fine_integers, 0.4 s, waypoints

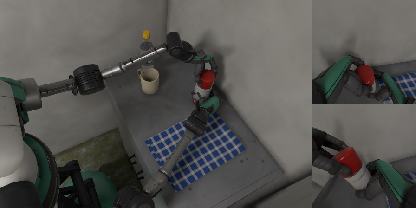R 739 80 63, 21 86 -46, 97 -24 0, 58, tips 16 8 125, 21 80 125, 4 81 125, -13 80 121, -27 76 109. L 738 80 154, 7 -41 -91, -97 -24 3, 57, tips 16 -10 124, 24 -81 125, 6 -83 125, -10 -43 56, -22 -41 51. Camera 302 -344 879, 24 48 -84, 89 -45 0
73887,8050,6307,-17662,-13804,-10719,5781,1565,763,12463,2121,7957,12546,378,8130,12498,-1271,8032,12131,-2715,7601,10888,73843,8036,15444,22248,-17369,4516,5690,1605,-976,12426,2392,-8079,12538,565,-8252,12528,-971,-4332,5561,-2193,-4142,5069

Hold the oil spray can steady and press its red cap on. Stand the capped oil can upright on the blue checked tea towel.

73799,8009,6188,-17665,-13800,-10695,4283,1630,4782,11650,2007,5776,12039,403,6863,12224,-1237,7538,12073,-2714,7584,10889,73681,8010,16110,22192,-17382,4555,4267,1666,-2095,12290,2341,-7546,12542,562,-7620,12436,-981,-4355,5546,-2160,-4143,5068
